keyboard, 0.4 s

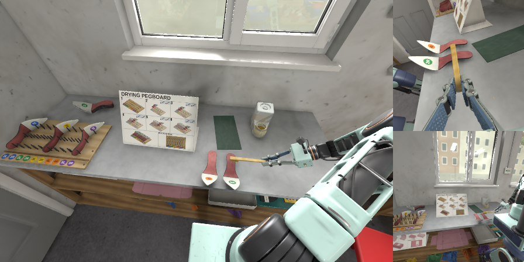R 341 689 406, -82 56 11, 13 -1 99, 13. Base. Head 6 49. Camera 756, 0 75 66, 100 0 0

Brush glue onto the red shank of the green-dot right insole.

> x4 B -2 12 0.0
